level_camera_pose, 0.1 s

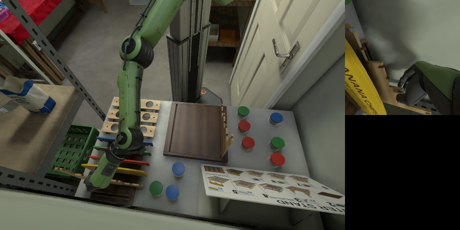R -317 609 122, -78 62 9, -12 0 -99, 15, tips 15 32 124, 24 62 126, 6 62 125, -10 40 66. Base. Camera 741, -5 85 52, 100 6 0
R421652280422562509488500401015t500500500i500500500m500500500r500500500 B500500500

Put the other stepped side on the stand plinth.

R421655280424564509488500401015t499500500i500501500
